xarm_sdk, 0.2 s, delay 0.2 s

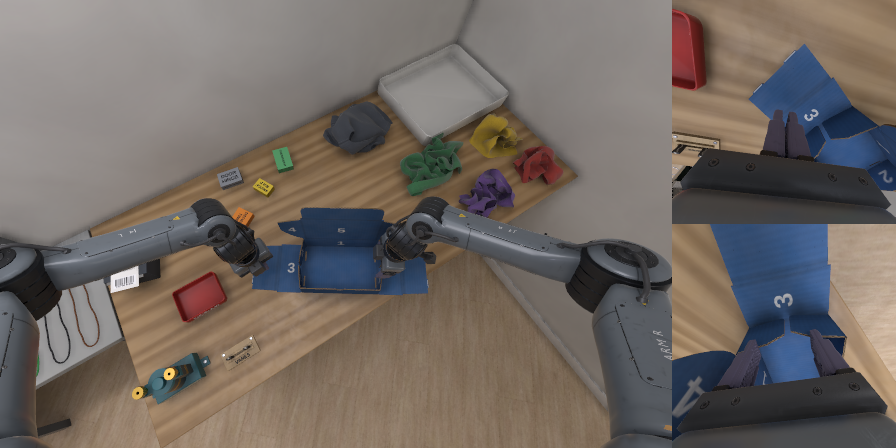R 420 -130 82, 2 14 -99, -100 3 -1, 70. L 403 209 89, -1 -6 -100, 58 -81 4, 7. Base. Head 0 69. Camera 217 0 899, 36 0 -93, 0 -100 0
right.set_servo_cartesian([420.3, -130.3, 81.8, -179.3, 8.2, -91.6])
right.set_gripper_position(635)
left.set_servo_cartesian([403.5, 209.4, 89.4, 177.8, 2.6, 35.4])
left.set_gripper_position(64)
base.move(0.0, 0.0, 0.0)
head.move(0.0, 68.7)

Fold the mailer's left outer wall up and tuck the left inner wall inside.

right.set_servo_cartesian([414.0, -132.0, 69.7, -180.2, 7.8, -91.7])
right.set_gripper_position(647)
left.set_servo_cartesian([418.2, 265.2, 44.8, 179.8, 0.4, 7.6])
left.set_gripper_position(0)
base.move(0.0, 0.1, 0.0)
